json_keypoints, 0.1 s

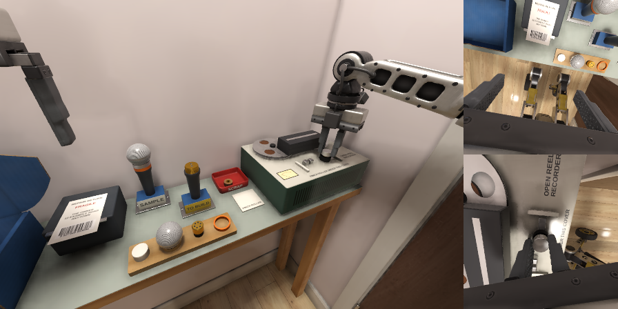R 422 -453 897, -1 0 -100, -94 -35 1, 23. L 382 132 1049, 0 0 -100, 0 -100 0, 110. Base. Camera 124 -36 1134, 80 -34 -50, -39 -92 0
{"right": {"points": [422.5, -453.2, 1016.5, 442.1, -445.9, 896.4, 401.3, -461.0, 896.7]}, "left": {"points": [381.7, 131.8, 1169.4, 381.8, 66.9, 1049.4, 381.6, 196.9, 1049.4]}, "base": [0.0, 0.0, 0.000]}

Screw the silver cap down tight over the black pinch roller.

{"right": {"points": [422.4, -453.3, 1021.5, 432.1, -450.3, 901.5, 413.3, -457.1, 901.5]}, "left": {"points": [381.3, 132.1, 1169.5, 381.5, 67.1, 1049.5, 381.3, 197.1, 1049.5]}, "base": [-0.1, -0.1, 0.000]}
